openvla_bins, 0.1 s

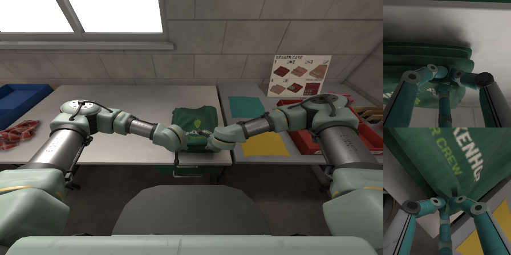R 114 87 676, -1 21 98, 85 -51 12, 4, tips 0 -10 145, 6 6 146, -11 1 147. L -66 87 676, 0 21 98, -86 51 -11, 6, tips 0 10 145, 12 -1 143, -5 -9 144. Base. Head 0 49. Camera 1467, 0 -66 -75

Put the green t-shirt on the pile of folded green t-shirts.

128 128 127 128 128 128 0 128 113 136 144 138 140 111 138 141 128 128 127 128 128 128 0 128 142 135 142 120 138 113 119 139 128 128 128 128 128
